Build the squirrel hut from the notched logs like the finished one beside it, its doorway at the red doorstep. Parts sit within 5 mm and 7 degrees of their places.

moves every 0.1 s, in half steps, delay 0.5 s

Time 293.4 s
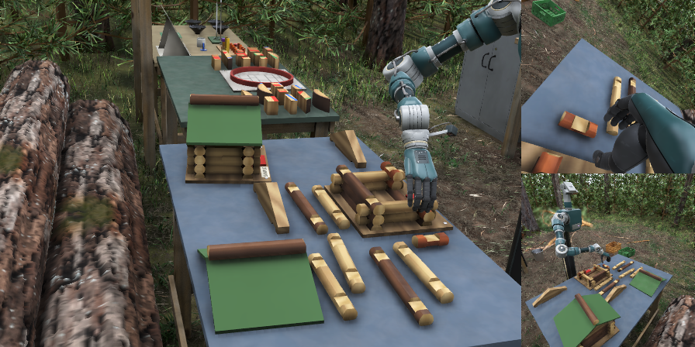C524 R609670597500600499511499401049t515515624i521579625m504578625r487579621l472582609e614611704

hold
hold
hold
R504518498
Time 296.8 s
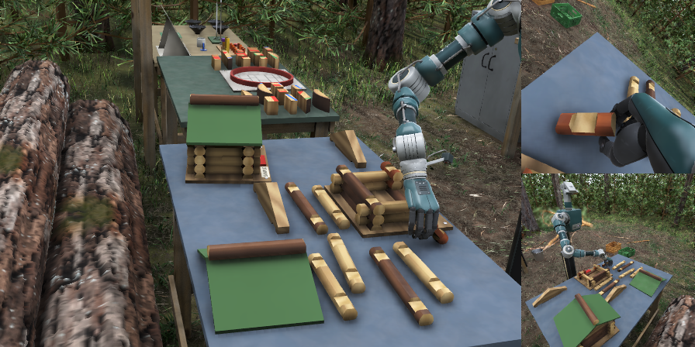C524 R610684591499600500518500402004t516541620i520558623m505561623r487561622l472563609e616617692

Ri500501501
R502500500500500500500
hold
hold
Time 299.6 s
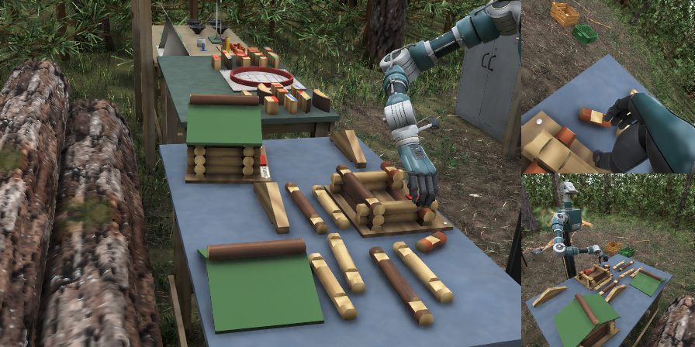C524 R610669604502600498540497408049t515515624i521579626m504579625r487579622l472581609e611607705

R503550490500496502500
R504544498
R502538500e508508487
R502534500
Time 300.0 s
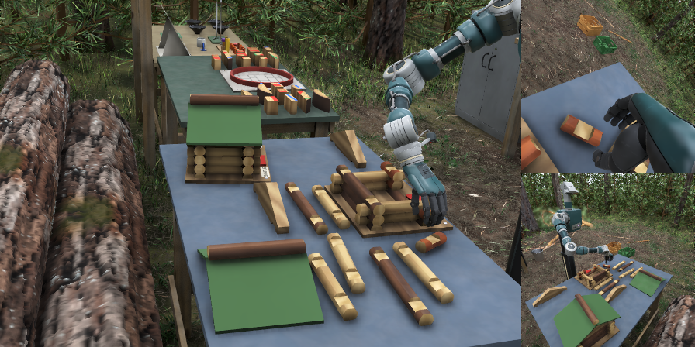C524 R611675587500600500559500419049t515515624i521579626m504579625r487579622l472581609e611610683

R502526498
R502520500t500503500i500497500m500498500r500497500l500498500
R502510500t500509500i500491500m500492500r500492500l500492500
R502506500t500512500i500488500m500488500r500488500l500489500
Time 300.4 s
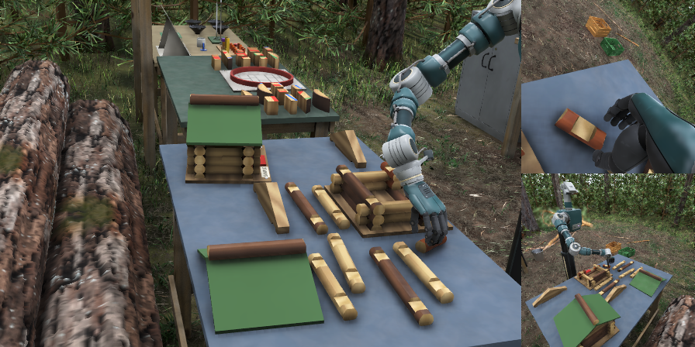C524 R611685584499600500563501423049t515515624i521579626m504579625r487579622l472581609e614614675

Rt500511500i500487500m500488500r500488500l500489500
Rt500509500i500494500m500489500r500489500l500489500
Rt500503499i500498499m500501499r500496500l500496500
R502500500t501512497i500495498m500500499
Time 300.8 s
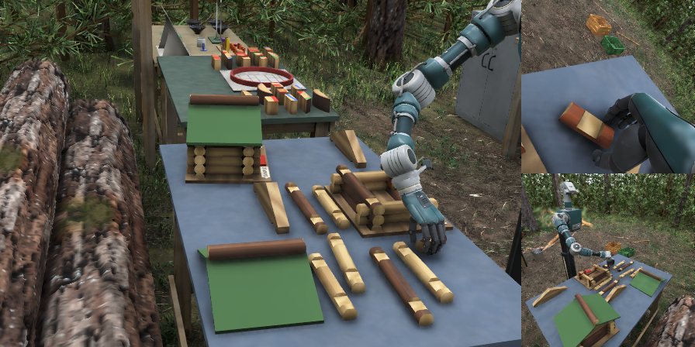C524 R611691584499600500563501423048t515516624i521578626m504578625r487579622l472581609e616615673

Rt502520494i500491497m500498498
Ri500489497m500495498
R504494500t501520494i499486496m500492497r500498500l500498500
R504476501500504500500t501519495l500497500
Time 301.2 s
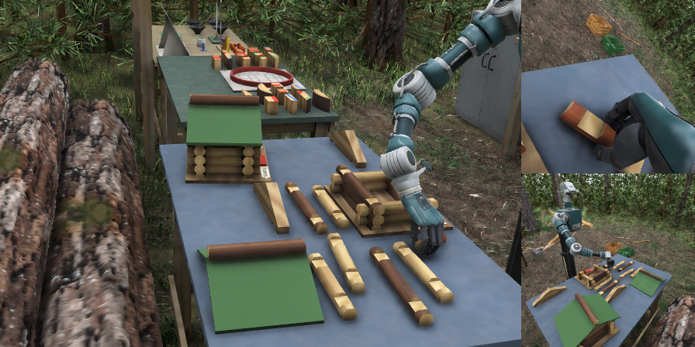C524 R611692584499600500563500422030t515523625i521568626m504568626r487565622l472568609e616616673

R503456508500508500500m501492498
R504442516500518500500
R507442523500530500500
R507450527500536500500
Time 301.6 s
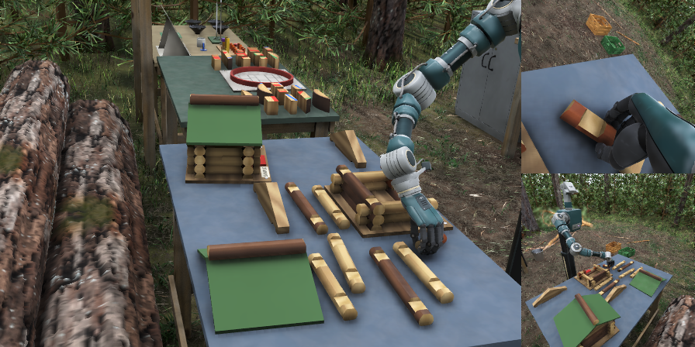C524 R611692584499600500563501422028t515526624i521569626m504570625r487564622l472567609e616616673

R508460529500538500500
R508466529500538498500
R506472530500538498500
R505476528500538500500
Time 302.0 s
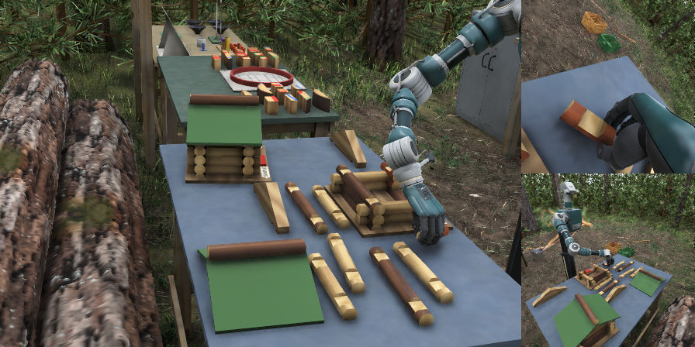C524 R611684585499600500558501418028t515526624i521568625m504569625r487562622l472564609e614614679

R506478530502540500500
R508480529500540500500
R508484529500538500500
R505486528500538500500
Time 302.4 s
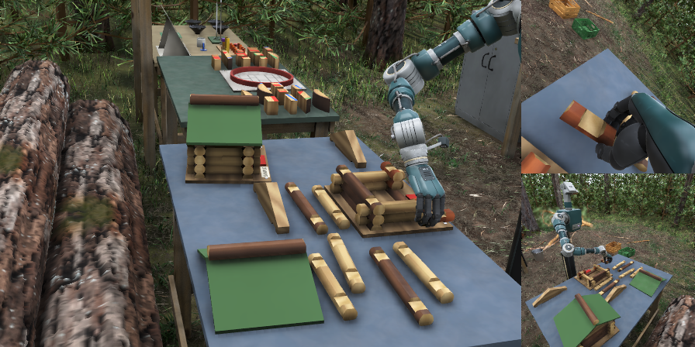C524 R612675592499600500534500406028t515526624i521568625m504569625r487562622l472564609e612611693

R505488528500540500500e518508532
R508488529500540500500e520510530
R506488530502538500500e526514527
R505490528502538498500e527516525
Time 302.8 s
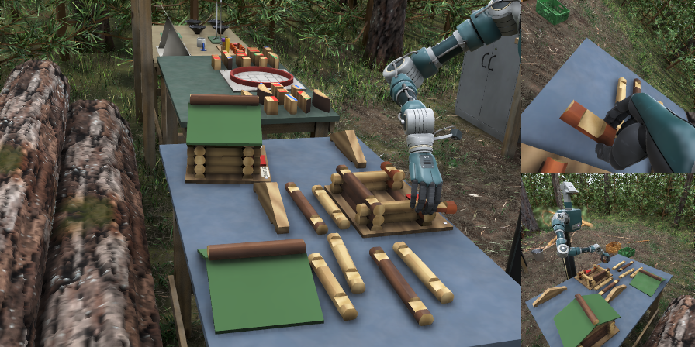C524 R612671598499600500506500400028t515526624i521568625m504569625r487562622l472564609e614612703

R505492528500538500500
R505494528500538500500
R508494529500538500500
R506496530500540500500
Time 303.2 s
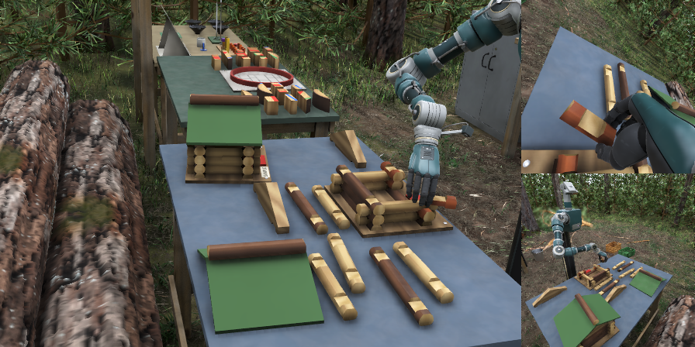C524 R613668604499600500478500403028t515526624i521568625m504569625r487562622l472564609e619614710

R506496530500540502500
R505498528502538502500
R505498528502538500500
R505502528500538500500
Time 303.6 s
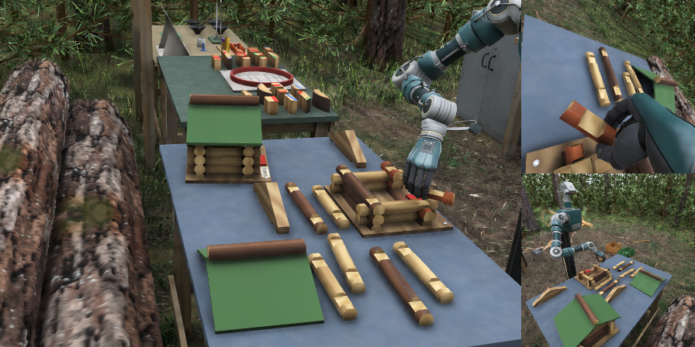C524 R614666611500600500451500413028t515526624i521568625m504569625r487562622l472564609e625618715

R506502530500538500500e523514505
R506504530500538500500e523514503
R505506528500536502500e524514501
R507510523502534502500
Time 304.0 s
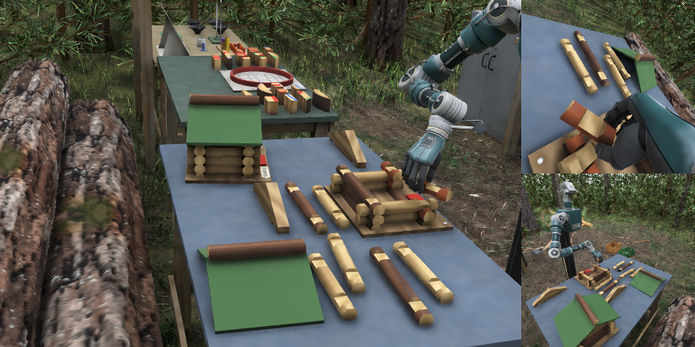C524 R615666617499600501429500430028t515526624i521568625m504569625r487562622l472564609e631622717

R505514522502530500500
R504520518500522500500
R504522514500516500500
R503514506
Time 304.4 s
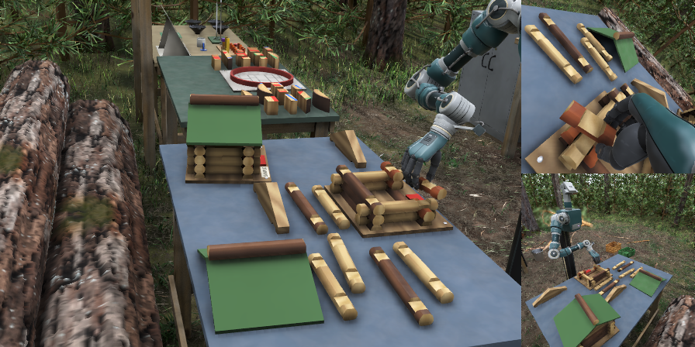C524 R615666624500600500412500453028t515526624i521568625m504569625r487562622l472564609e637626718

R502504500500504500500
R502500500
R504500500
R504502500
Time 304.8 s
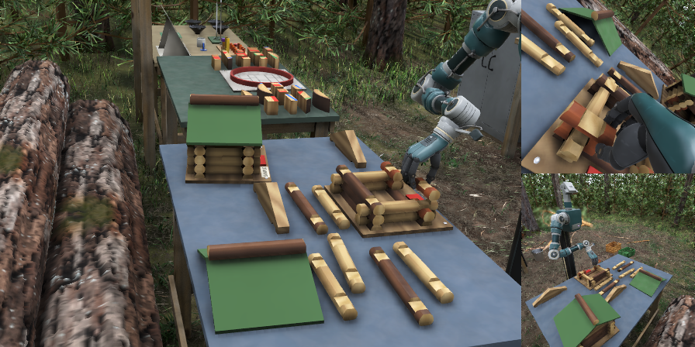C524 R616669628499600501404500473028t515526624i521568625m504569625r487562622l472564609e642629718

R504512501500496500500
R503522506
R503524506
R502522502498498500500
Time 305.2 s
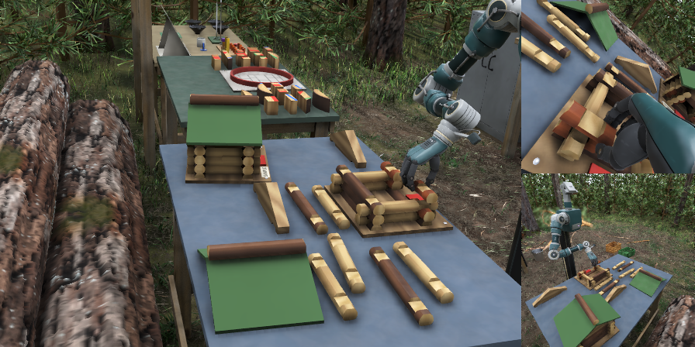C524 R616671629500600501403500477028t515526624i521568625m504569625r487562622l472564609e643630718

R504518500
R502512498
R502508498
R502504498t501515496i500490498m500495498
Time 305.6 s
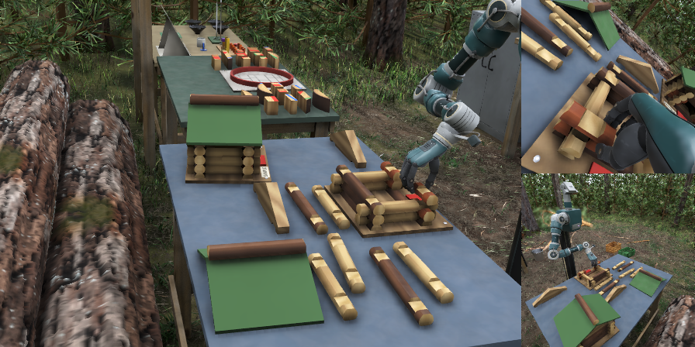C524 R616674630500600501403500476028t515526624i521568625m504569625r487562622l472564609e644629719

Rt500505499i500497499m500498499
Rt500499500i500501500m500501500r500501500l500501500
Rt500499500i500501500m500501500r500502500l500502500
Rt500498500i500502500m500502500r500503500l500503500
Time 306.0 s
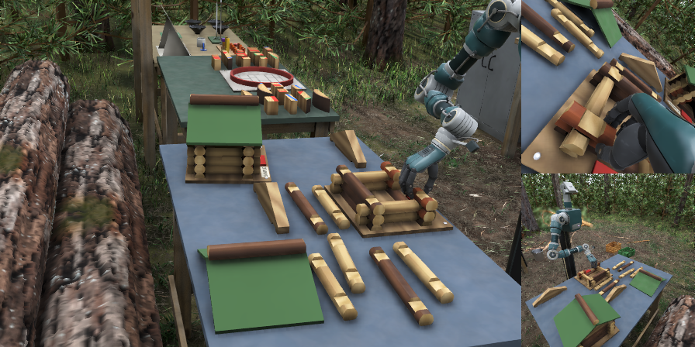C524 R616678630500600500403500475028t515526624i521568625m504569625r487562622l472564609e645629720

Rt500498500i500502500m500502500r500503500l500503500
Rt500494500i500505500m500505500r500507500l500507500
R502498500t500492500i500507500m500507500r500514500l500513500
Rr500511500l500513500
Rr500508500
Rt500501500i500499500m500499500r500501500l500501500
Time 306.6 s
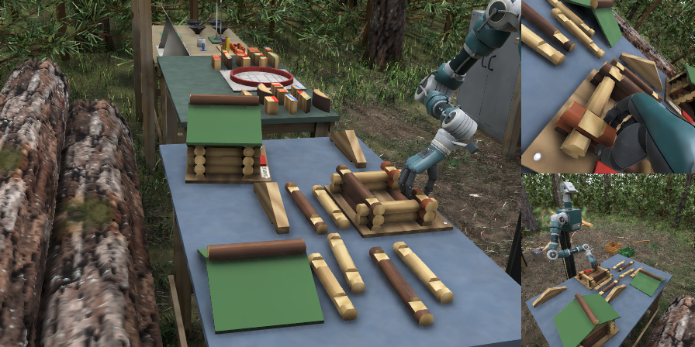C524 R616678630500600500403500475032t515524624i521570626m504571625r487564622l472565609e645629720

R501486494t500499500i500501500m500501500r500502500l500501500
R500466486e484500486
R497452462e477506463
R492448436
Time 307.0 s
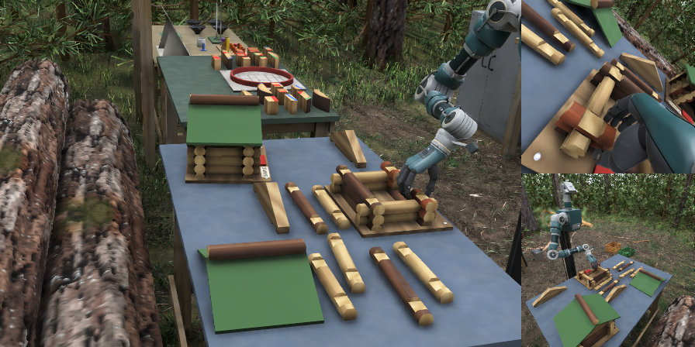C524 R616678630500600500403500475046t515516624i521577626m504577625r487576622l472578610e645629720

R487456413
R485466397502500502500
R484476391
R484484389e482500387
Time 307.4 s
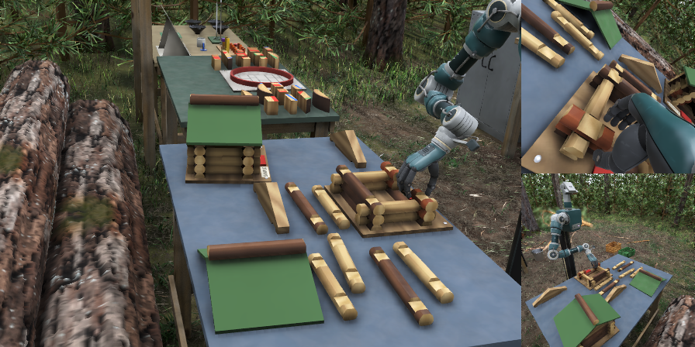C524 R616675629500600500403500475048t515515624i521578626m504578625r487579622l472581610e644630719

R482494389e485492393
R482500389e491488394
R484506389e497484396
R484512389e499478397
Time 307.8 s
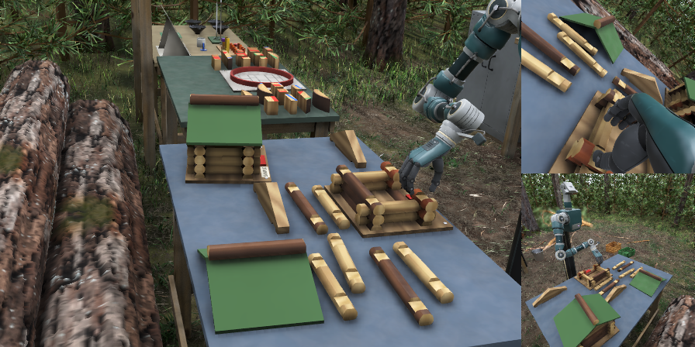C524 R613666612500600500403500475049t515515624i521579626m504579625r487579622l472581610e639633700

R485522393
R485534395500498500500e496462406
R489544409e485452415
R489550427e483450428
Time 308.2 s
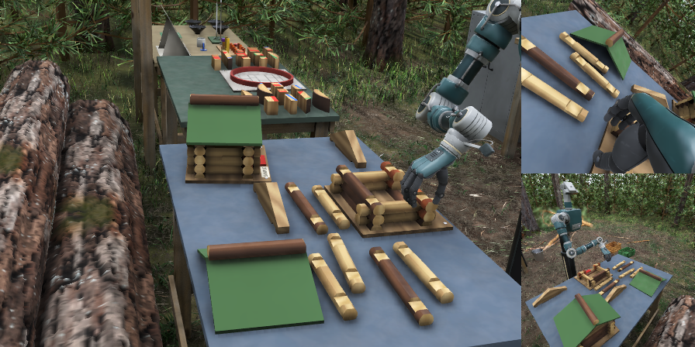C524 R609665589500600501403500475049t515515624i521579626m504579625r487579622l472581610e637632676

R492552451e491460445
R495550472e497472462
R499536490e499484480
R500518500
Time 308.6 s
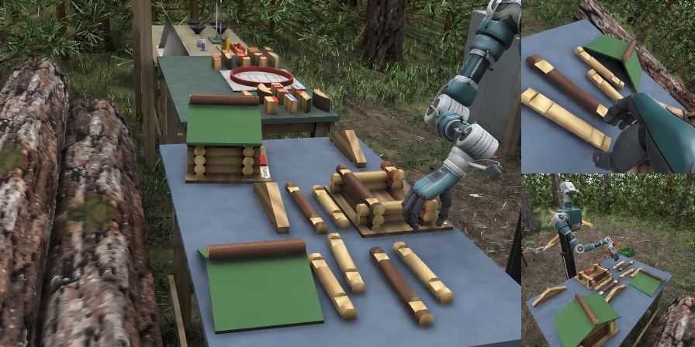C524 R605669566500600502403500474049t515515624i521579626m504579625r487579622l472581610e637626655

hold
R502500502
hold
R502508500
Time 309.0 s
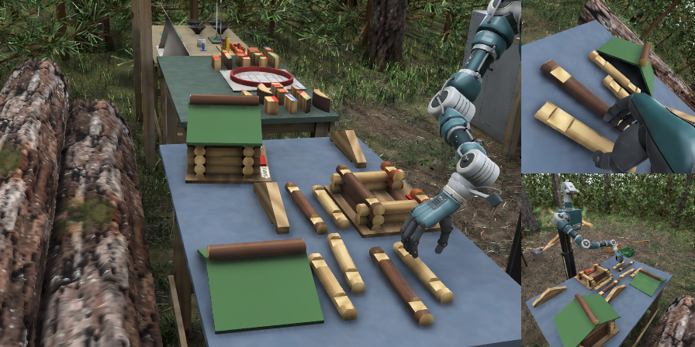C524 R603680554500600502403500474049t515515624i521579626m504579625r487579622l472581610e635618642

R500526500e497492492
R500536502e495486489
R500534502e496486486
R502528502e500488488
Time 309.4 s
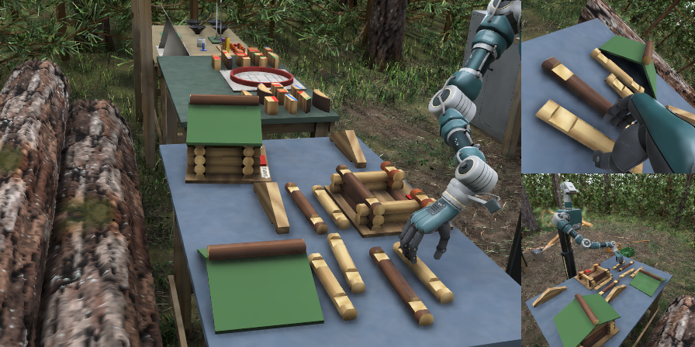C524 R603682554500600501403500474049t515515624i521579626m504579625r487579622l472581610e635617642

R502520502t500501500i500499500m500499500r500499500l500501500e503492490
R502514502t500507500i500494500m500494500r500494500l500495500e501492492
R502510500t500512500i500488500m500488500r500488500l500490500e501490492
Rt500512500i500488500m500488500r500488500l500490500e499492494
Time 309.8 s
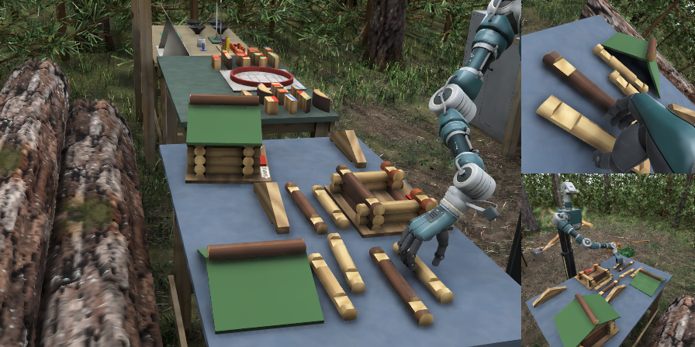C524 R602688554500600501403500474049t515515624i521579626m504579625r487579622l472581610e634616640

Rt500510500i500488500m500488500r500488500l500490500
R502498502t500499500i500499500m500500499r500499500l500493500
Rt501509498i500496499m500500499r500498499
Rt501519494i500494497m500499498r501497499
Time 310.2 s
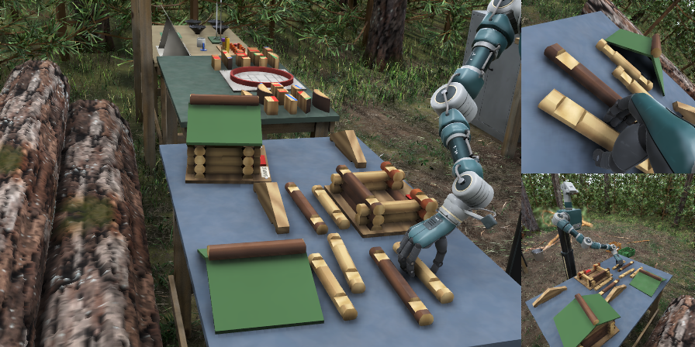C524 R603692554500600501403500474042t515518624i521575626m504575625r487576622l472579610e634614638

Rt502523493i500490496m500496498r501497499
Rt501520494
Rt500520494i499486496m500493498r500496499l500497500
Ri499486497
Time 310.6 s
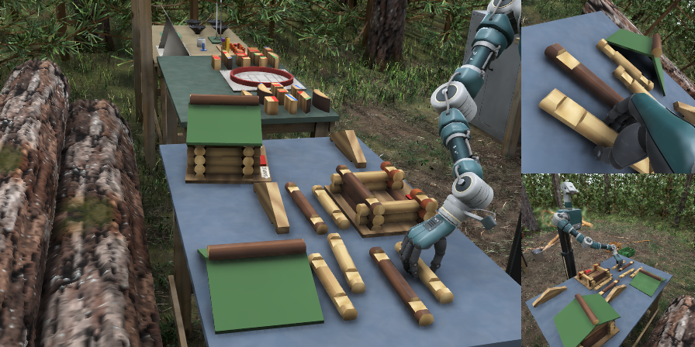C524 R602692553500600501403500474031t515522625i521567626m504567626r487567622l472567610e634613638

R500498502
hold
hold
R502494502
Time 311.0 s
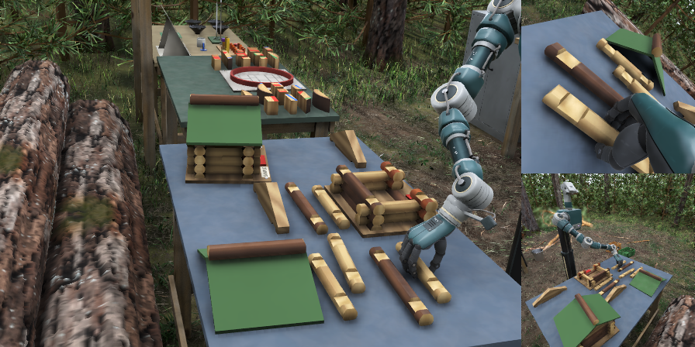C524 R602692554500600501403500474028t516526624i521568625m504568625r488567622l472566610e634614638

R502474504e481490510
R503452508500496500500
R501428520500488500500t499521494m501495499
R502414532500480498500
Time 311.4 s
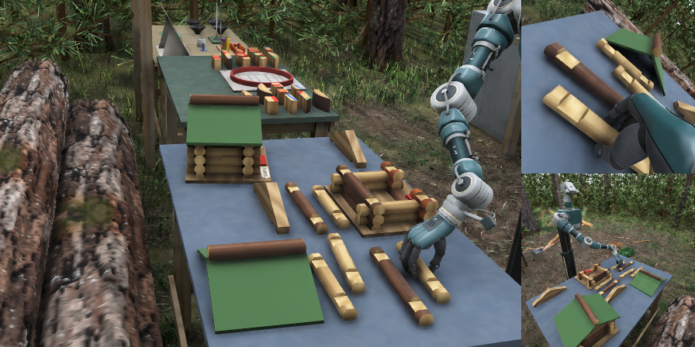C524 R602692554500600501403500474028t516525624i521568626m504567625r487567622l472563610e634614638

R500414546500470500500e427478578
R501424554500464500500e430472583
R501440558500460500500
R501450556500460500500
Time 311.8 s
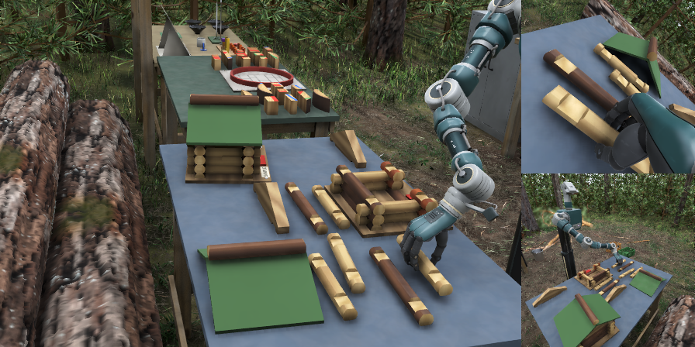C524 R603686555500600501404500472028t516525624i521568626m504567625r487567622l472563610e630612640

R501460556502460500500
R501466556502460500500t498521494m500494498
R501474556500460498500
R501476556500460498500
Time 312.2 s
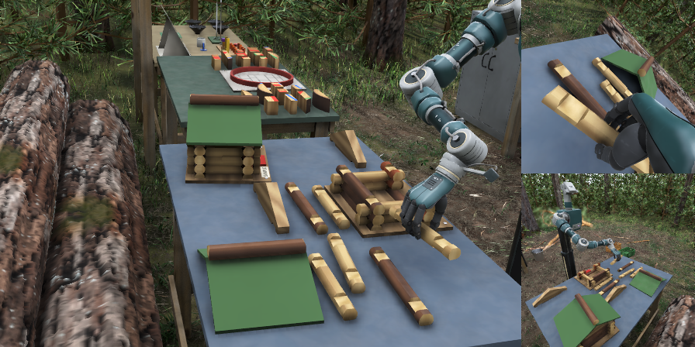C524 R602669564499600500412499452028t516525624i521567626m504567625r487567622l472563610e616608656

R501478554500462500500e477462571
R503482554500462500500e480460567
R501488554500462500500e484460566
R501492556502460500500
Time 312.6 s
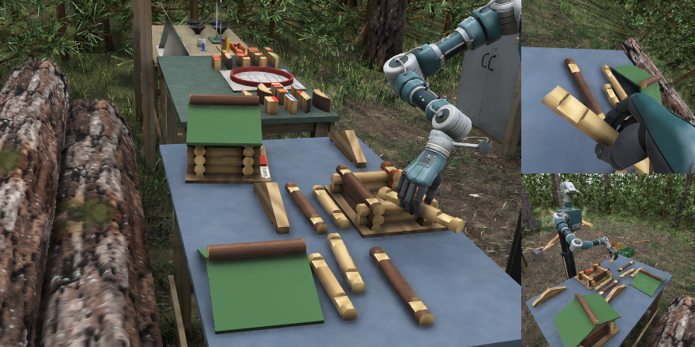C524 R602661576499600500430500428028t515525624i521567626m504567625r487567622l472563610e607603673

R501494556502460500500
R501496554500462500500
R501500554500462500500
R501504556500460500500
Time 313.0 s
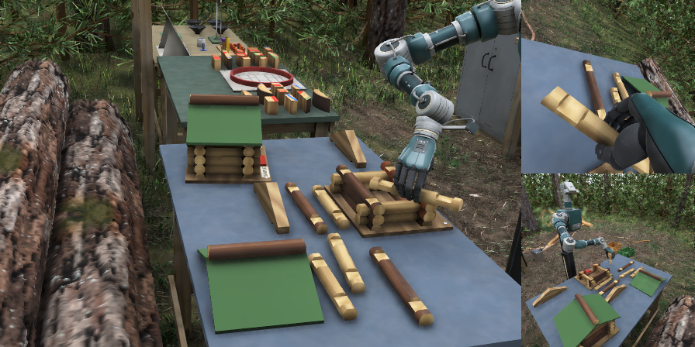C524 R602657588499600500453500412028t515525624i521567626m504567625r487567622l472563610e602596689

R501510554500460500500
R501516552500462500500
R500524548500466500500
R501530542502470500500
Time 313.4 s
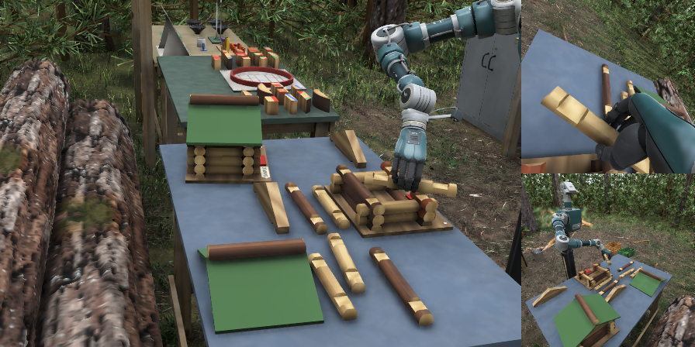C524 R601656600499600500480500402028t515525624i521567626m504567625r487567622l472563610e600588702

R502536530500478500500
R502540520500486500500
R503528510
hold
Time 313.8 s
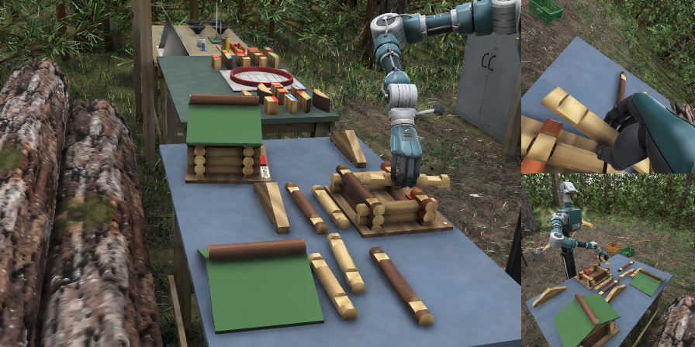C524 R601659611499600499508499400028t515525624i521567626m504567625r487567622l472563610e600581711

R504498498500498502500
hold
R504498500
hold
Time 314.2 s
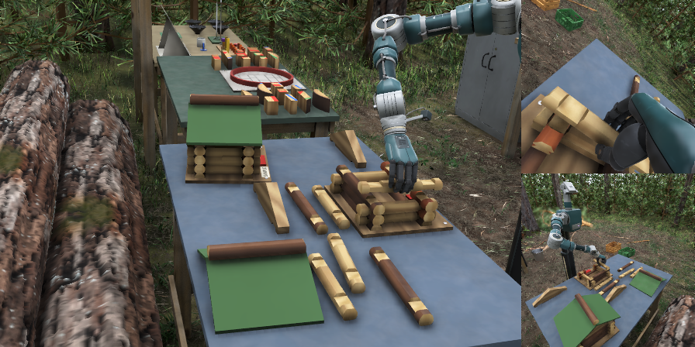C524 R600667618499600499522500402028t515525624i521567626m504567625r487567622l472563610e601582713

hold
R504500500
hold
R504500498
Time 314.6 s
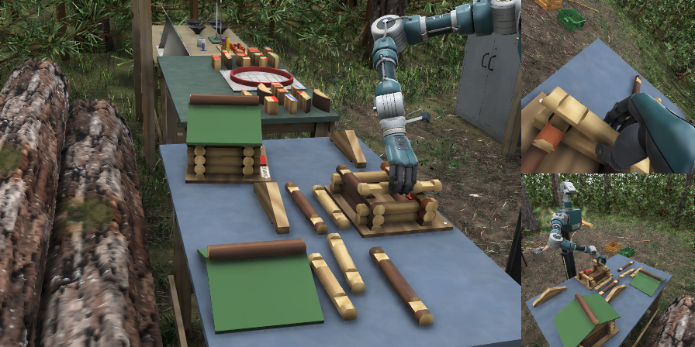C524 R600667617499600499523500403028t515525624i521567626m504567625r487567622l472563610e602583713

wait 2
R504498500
R504504500500498500500
R504516498500492500500
R504524498500490502500e498510486
R504522498e499508488
R502516500e501508494
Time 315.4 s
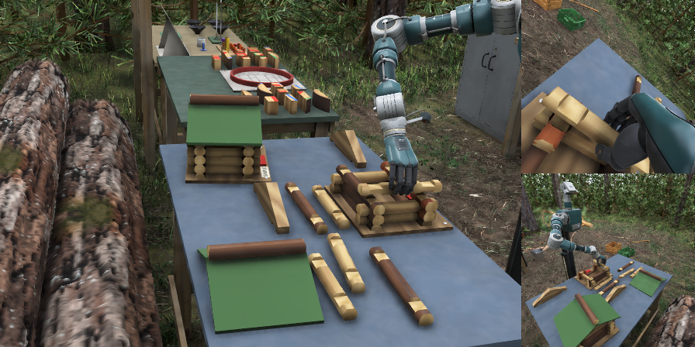C524 R601667617499600499523500403028t515525624i521567626m504567625r487567622l472563610e602583713

R504514500e501508496
R504510500
R504508500
Rt499511498i500494499m500498500r500498499
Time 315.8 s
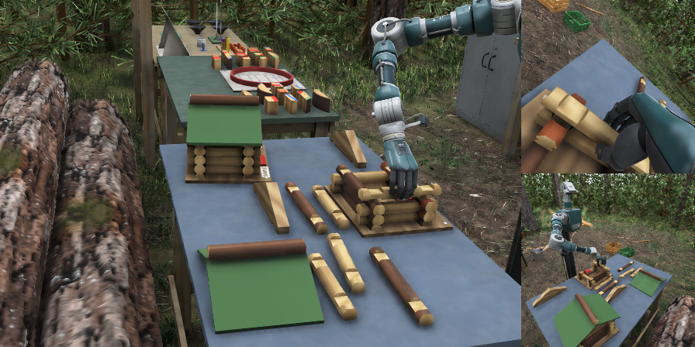C524 R601671617498600499528500404028t515525624i521567626m504567625r487567622l472563610e602585711

Rt499500500i500499500m500499500r500499500
R502498500t500499500i500501500m500501500r500501500l500501500
Rt500499500i500502500m500502500r500502500l500502500
Rt500499500i500503500m500503500r500503500l500503500
